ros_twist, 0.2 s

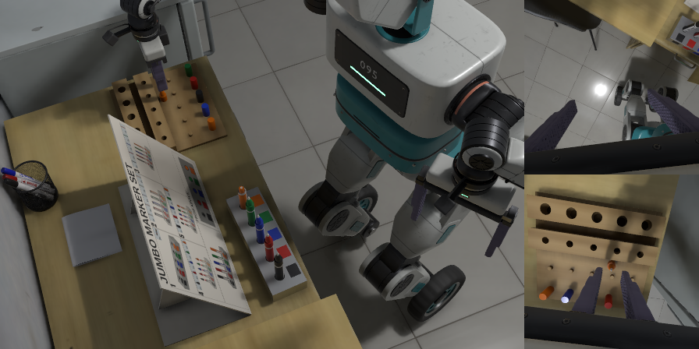R 376 -486 82, 0 0 -100, -29 -96 0, 34. L 249 330 306, 0 0 -100, 33 -94 0, 128. Base. Camera 820 625 1398, -30 -46 -84, -79 61 -6

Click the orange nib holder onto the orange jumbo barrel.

right_twist: {linear: {x: -0.001, y: 0.004, z: -0.050}, angular: {x: 0.00, y: 0.00, z: 0.00}}
right_gripper: {position: 0.034}
left_twist: {linear: {x: 0.000, y: 0.000, z: 0.000}, angular: {x: 0.00, y: 0.00, z: 0.00}}
left_gripper: {position: 0.128}
cmd_vel: {linear: {x: 0.000, y: 0.000}, angular: {z: 0.00}}
